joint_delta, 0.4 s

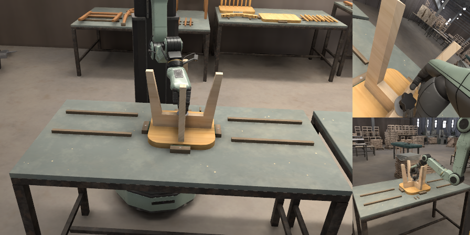R joints -3 -2 119 0 -77 3, 562 47 125, 6 4 -100, 100 2 6, 34, tips 10 18 148, 19 88 150, 8 52 89, -13 49 80. Torso joints 697. Base. Camera 1761 -191 753, -86 15 -49, 16 99 2

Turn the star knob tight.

R499508511491444498493t510507500i500500500m500500499r500500500 B500500501
